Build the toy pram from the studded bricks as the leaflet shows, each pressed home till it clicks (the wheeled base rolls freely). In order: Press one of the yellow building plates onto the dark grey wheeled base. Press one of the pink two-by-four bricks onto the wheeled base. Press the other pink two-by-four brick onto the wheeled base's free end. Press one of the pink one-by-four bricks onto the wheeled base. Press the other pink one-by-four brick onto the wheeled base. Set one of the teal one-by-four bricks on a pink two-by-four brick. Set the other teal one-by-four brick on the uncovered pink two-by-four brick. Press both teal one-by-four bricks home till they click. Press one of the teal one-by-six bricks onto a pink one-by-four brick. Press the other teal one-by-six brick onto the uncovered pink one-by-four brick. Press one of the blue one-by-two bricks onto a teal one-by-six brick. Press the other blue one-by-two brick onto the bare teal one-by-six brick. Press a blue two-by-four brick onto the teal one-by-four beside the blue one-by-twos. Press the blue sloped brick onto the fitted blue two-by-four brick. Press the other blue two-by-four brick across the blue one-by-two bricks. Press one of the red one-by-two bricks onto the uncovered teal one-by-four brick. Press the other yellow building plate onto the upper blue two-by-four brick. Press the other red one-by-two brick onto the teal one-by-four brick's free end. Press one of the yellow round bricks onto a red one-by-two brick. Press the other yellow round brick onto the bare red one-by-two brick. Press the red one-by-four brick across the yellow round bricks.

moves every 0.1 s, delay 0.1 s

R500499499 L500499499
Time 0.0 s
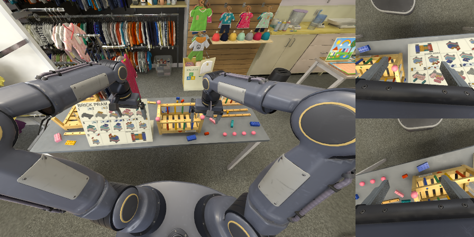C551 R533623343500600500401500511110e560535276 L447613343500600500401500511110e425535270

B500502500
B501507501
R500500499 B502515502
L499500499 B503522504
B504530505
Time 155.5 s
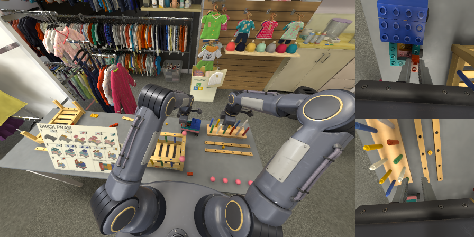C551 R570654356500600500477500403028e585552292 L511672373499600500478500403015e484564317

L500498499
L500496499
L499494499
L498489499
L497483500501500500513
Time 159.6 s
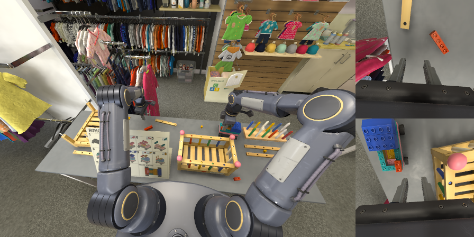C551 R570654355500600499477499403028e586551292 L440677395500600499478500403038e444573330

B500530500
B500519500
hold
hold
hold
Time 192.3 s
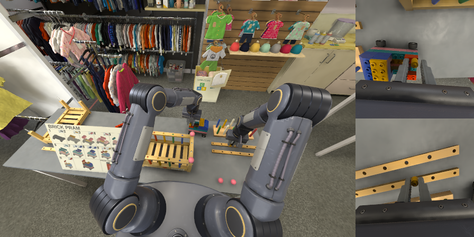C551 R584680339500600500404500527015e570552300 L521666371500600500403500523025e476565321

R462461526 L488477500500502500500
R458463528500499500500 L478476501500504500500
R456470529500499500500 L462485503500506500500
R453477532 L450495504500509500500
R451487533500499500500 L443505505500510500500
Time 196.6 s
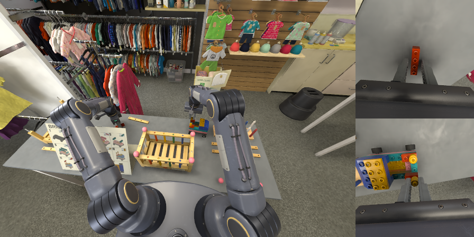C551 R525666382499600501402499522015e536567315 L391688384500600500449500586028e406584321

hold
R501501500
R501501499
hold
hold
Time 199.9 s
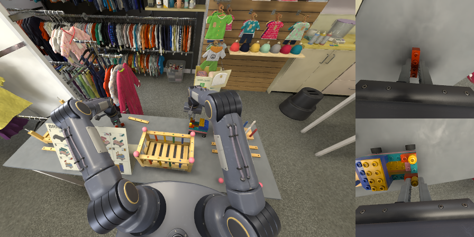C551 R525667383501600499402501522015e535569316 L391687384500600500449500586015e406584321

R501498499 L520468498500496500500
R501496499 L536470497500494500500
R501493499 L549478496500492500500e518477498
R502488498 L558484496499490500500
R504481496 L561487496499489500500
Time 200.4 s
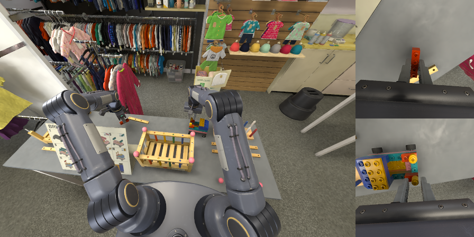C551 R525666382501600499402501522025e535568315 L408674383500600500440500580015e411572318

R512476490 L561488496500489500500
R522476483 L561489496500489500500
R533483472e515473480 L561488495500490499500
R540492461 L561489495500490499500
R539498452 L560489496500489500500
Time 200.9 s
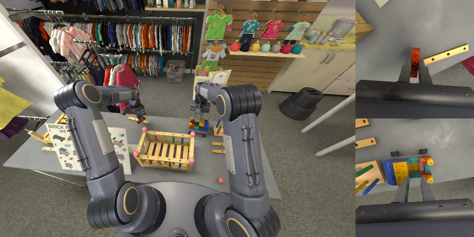C551 R535656374501600500402501522025e540557308 L439668381500600500426500567015e426563319

R535503447 L562489496500489500500
R527515448500500500500 L561489496500490500500
R519527451 L561489496500490500500
R512537459 L559489496500489500500
R508540467 L560489496500489499500
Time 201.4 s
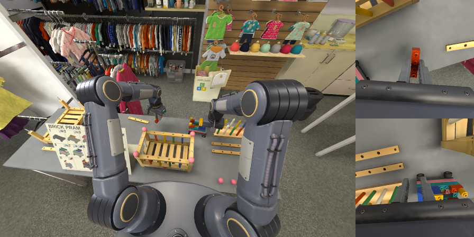C551 R549663349500600500402500522025e549546296 L470663380500600500415500552015e443559321

R505535476 L561489496500489499500
R502524486 L561489496500489500500
R500512493 L561489496500489500500
L560489496500490500500
L557492496500490499500
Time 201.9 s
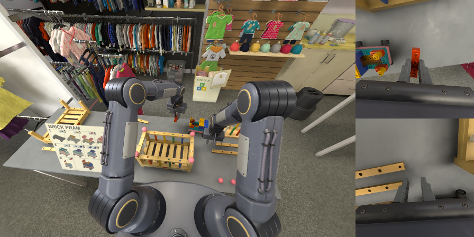C551 R551677340500600500402500522025e550550301 L502657378500600499406500534015e461560321

L551496496501491499500
L539500497500493500500
L526502498500496500500
L511502499
L503500499
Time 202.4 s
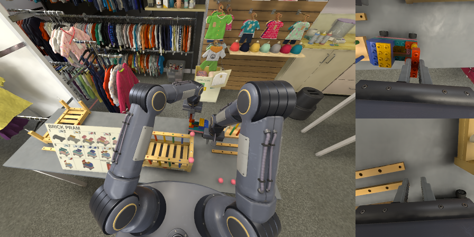C551 R551677340500600500402500522025e549550301 L522656377500600499403500523015e476565321

hold
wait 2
L499499499500499500500
hold
R499500500
L500500499
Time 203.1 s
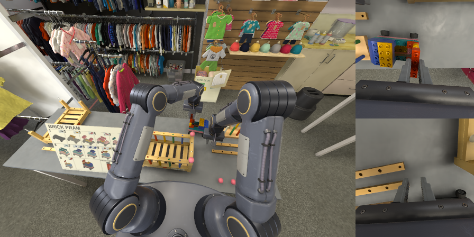C551 R551677340500600500402500522025e550550301 L523657377500600499402500522015e477566321

hold
hold
hold
L499505499
L500511498501500501500
L500511498
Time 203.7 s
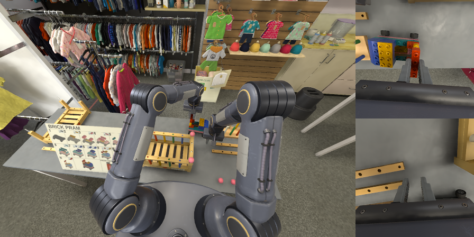C551 R550677340500600500402500522025e549550302 L523657377500600500402500522015e477566322

L500506499
L499503500
R499499499
hold
L499500499
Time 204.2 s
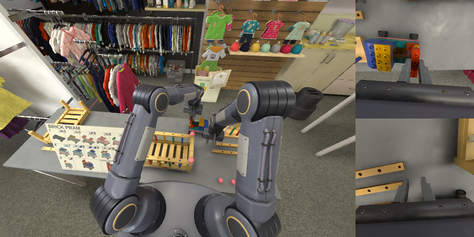C551 R550677340500600500402500522025e549550301 L523661377499600500402499522015e478567322

hold
hold
hold
hold
L500498499
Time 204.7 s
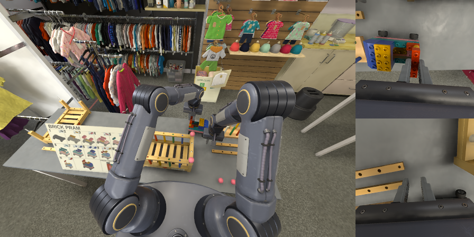C551 R550677340500600500402500522025e549550301 L523661377499600500402499522015e478567322

L500496499
L499495500
L498498500
L498501500
L499502499
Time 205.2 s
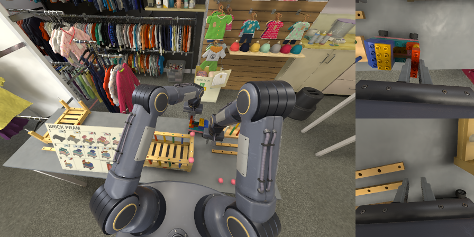C551 R550677340500600500402500522025e549550301 L523660377499600500402499522015e478567322

L500502499
L499501498
hold
L499500499
L500500499
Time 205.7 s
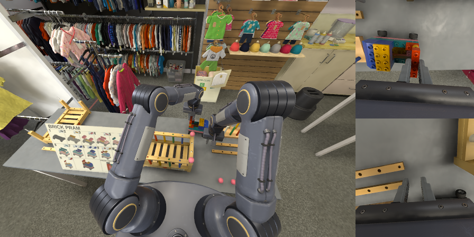C551 R550677340500600500402500522025e549550301 L522661377499600500402499522015e478567322

hold
hold
hold
hold
L498500499
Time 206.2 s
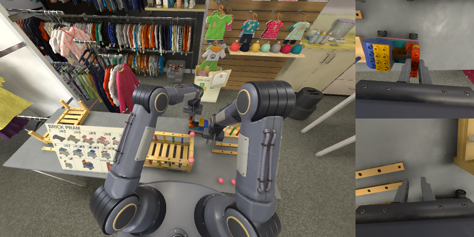C551 R550677340500600500402500522025e549550301 L523661377499600500402499522015e478567322

hold
hold
hold
hold
L499503499
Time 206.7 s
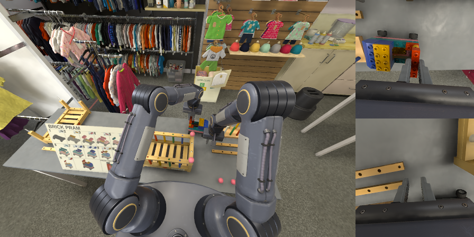C551 R550677340500600500402500522025e549550301 L522661377499600500402499522015e478567322

L499504499
L499504499
hold
hold
R502494495500500500540 L499501498499500500510
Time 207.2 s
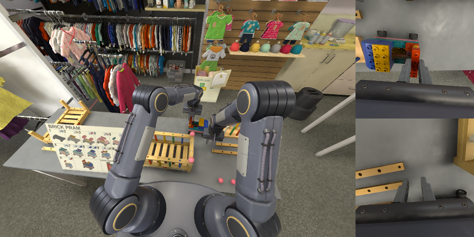C551 R550677340500600500402500522025e549550302 L522662377499600500402499522015e478568323

R505486490500500500540 L499500498
R509475483500500500540 L499499498
R513467477500500500540 L499498499
R517461472500500500540 L500495499
R518458469500500500535 L500494499
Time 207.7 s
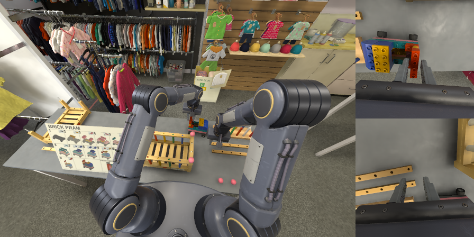C551 R555666333500600500402500522043e553543292 L522662376499600499402499522025e478568322

R517460470 L499489498
R515464473 L496483496501500500540
R511472479 L491472490501500500540
R507482486 L485463484500500500540
R503491493 L478459477500500500540
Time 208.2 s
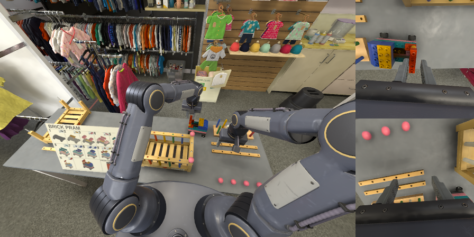C551 R562648320500600500402500522070e564533267 L519653374499600500402499522025e475563320

L473460472500500499540
L472462470500500499530
L475466472
L482475479
R500500499 L487483486
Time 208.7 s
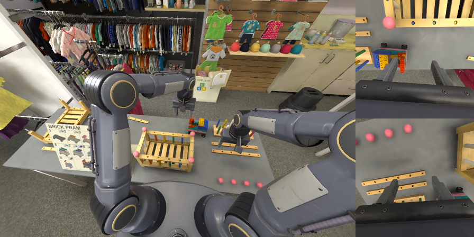C551 R563647319500600500402500522070e566532264 L508635362501600501402500522070e462546306

L493491493
L498497497
hold
hold
hold
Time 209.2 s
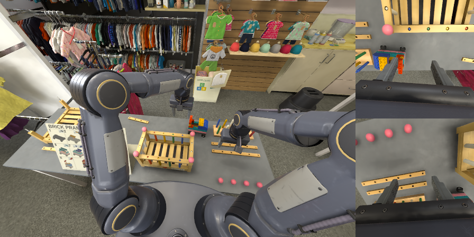C551 R563647319500600500402500522070e565532264 L505631359500600500402500522070e458543302

hold
hold
hold
hold
hold
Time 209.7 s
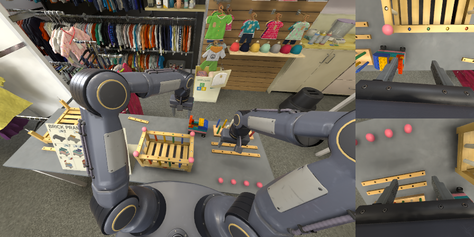C551 R563647319500600500402500522070e565532264 L505631359500600500402500522070e458543303

hold
hold
hold
hold
hold
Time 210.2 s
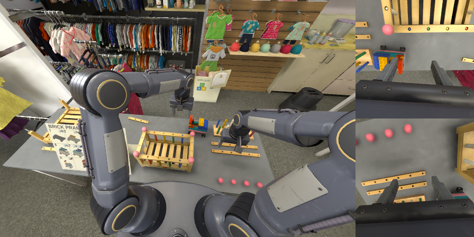C551 R563647319500600500402500522070e565532264 L505631359500600500402500522070e458543303

done
